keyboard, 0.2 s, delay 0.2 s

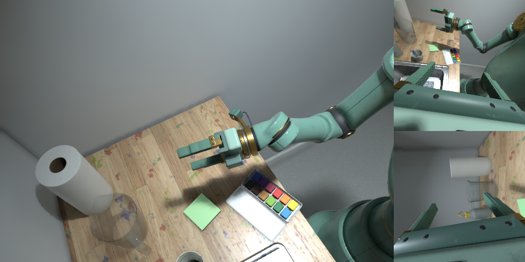R -84 615 314, -97 15 -19, 11 97 21, 110. L 207 470 -13, -20 59 79, 95 -8 30, 110. Camera 1752, -9 84 53, 99 11 0

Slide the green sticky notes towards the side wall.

R> d11 f35 s25 i15 q7 l6
